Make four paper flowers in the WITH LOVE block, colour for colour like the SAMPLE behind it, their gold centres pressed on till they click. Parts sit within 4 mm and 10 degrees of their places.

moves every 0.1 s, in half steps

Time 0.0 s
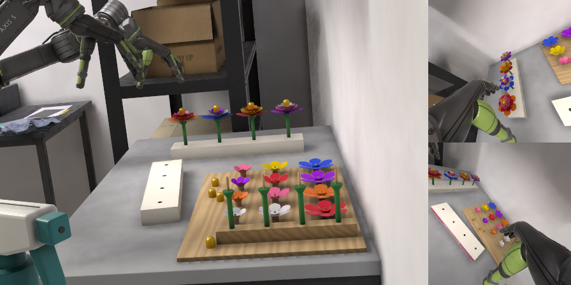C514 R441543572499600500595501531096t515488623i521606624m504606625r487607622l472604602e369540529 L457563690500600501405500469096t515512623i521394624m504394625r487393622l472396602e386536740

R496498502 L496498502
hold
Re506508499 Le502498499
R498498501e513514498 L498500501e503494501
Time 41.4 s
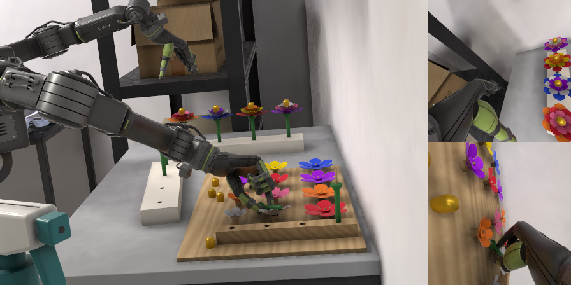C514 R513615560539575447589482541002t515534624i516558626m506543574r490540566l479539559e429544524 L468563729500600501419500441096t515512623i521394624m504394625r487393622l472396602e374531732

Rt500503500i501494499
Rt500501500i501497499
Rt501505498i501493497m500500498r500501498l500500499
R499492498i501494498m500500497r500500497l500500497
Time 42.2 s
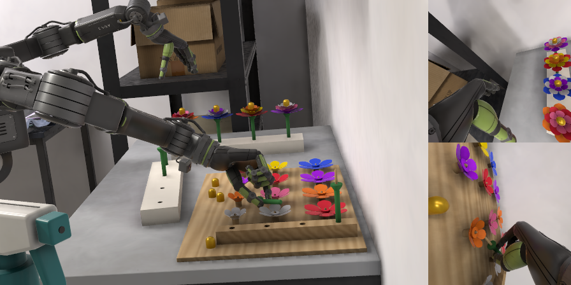C514 R514611560540575447589482542000t516535624i516555626m506544570r491540562l479539555e428543522 L468563729500600501419500441096t515512623i521394624m504394625r487393622l472396602e374531732

R496460500m500500497r499501498
R496468502
hold
R498494501
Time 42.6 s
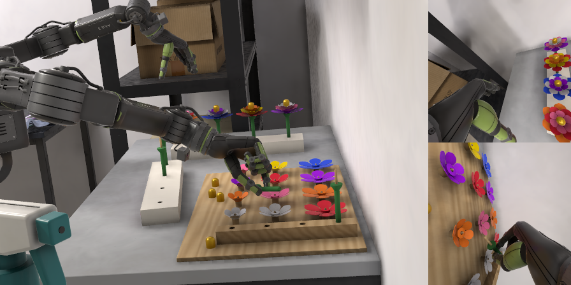C514 R513605560540575447589482542000t515535624i517555626m506544567r490541560l478540554e426542521 L468562729500600501419500441096t515512623i521394624m504394625r487393622l472396602e374531732

hold
hold
R487492509509500504500
R475488517521500510500
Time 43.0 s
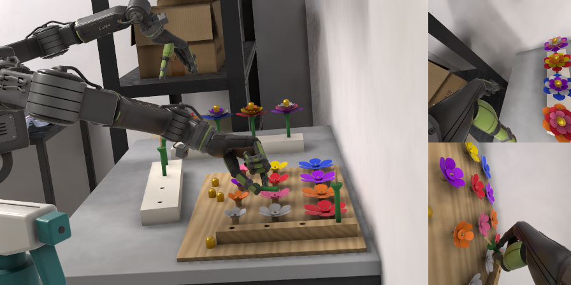C514 R512604561538578451590483541000t515535624i517555626m506544567r490541560l478540554e425542521 L468563729500600501419500441096t515512623i521394624m504394625r487393622l472396602e374531732

R466486521529500513500
R462486521531500513500e471498483
R462484523532500515500e470500484
R463486525534500514500
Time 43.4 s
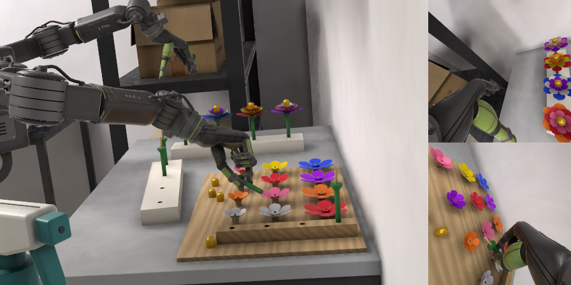C514 R504602567528591471592483537000t515535624i517555626m506544567r490541560l478540554e419541517 L468562729500600501419500441096t515512623i521394624m504394625r487393622l472396602e374531732

R465486524534500514500
R462486523532500515500
R462486523532500515500
R462486523534500514500
